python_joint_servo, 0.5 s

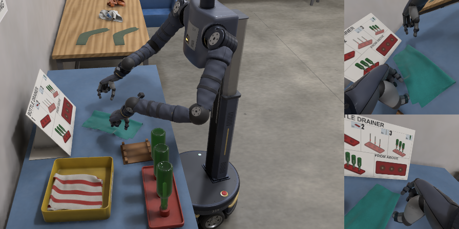R joints 24 31 -48 105 3 -74 93, 550 -141 112, 22 32 -92, 83 -56 0, 32, tips 15 14 124, 15 79 125, 7 44 74, -10 40 66, -21 39 60. L joints 35 33 -55 89 59 -51 -6, 519 90 72, -10 -10 -99, -68 73 0, 21, tips 15 -22 124, 15 -72 125, 6 -44 74, -10 -41 66, -22 -39 60. Torso joints 821. Base. Camera 781 1496 1163, -29 -76 -58, -94 34 2
right.servo_j([0.414, 0.538, -0.829, 1.835, 0.045, -1.284, 1.630])
right.gripper.move(0.032)
right.move_thumb(0.015, 0.014, 0.124)
right.move_index(0.015, 0.079, 0.125)
right.move_middle(0.007, 0.044, 0.074)
right.move_ring(-0.010, 0.040, 0.066)
right.move_little(-0.021, 0.039, 0.060)
left.servo_j([0.606, 0.584, -0.960, 1.557, 1.022, -0.885, -0.110])
left.gripper.move(0.021)
left.move_thumb(0.015, -0.022, 0.124)
left.move_index(0.015, -0.072, 0.125)
left.move_middle(0.006, -0.044, 0.074)
left.move_ring(-0.010, -0.041, 0.066)
left.move_little(-0.022, -0.039, 0.060)
torso.move(0.821)
base.move(0.000, 0.000, 0.000)

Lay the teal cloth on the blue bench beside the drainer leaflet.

right.gripper.move(0.033)
right.move_middle(0.007, 0.043, 0.074)
right.move_ring(-0.010, 0.040, 0.065)
right.move_little(-0.021, 0.039, 0.059)
left.servo_j([0.570, 0.538, -0.977, 1.423, 1.043, -0.791, -0.214])
left.gripper.move(0.007)
left.move_thumb(0.016, -0.035, 0.122)
left.move_index(0.016, -0.059, 0.123)
left.move_middle(0.006, -0.044, 0.072)
left.move_ring(-0.010, -0.041, 0.064)
left.move_little(-0.021, -0.039, 0.058)
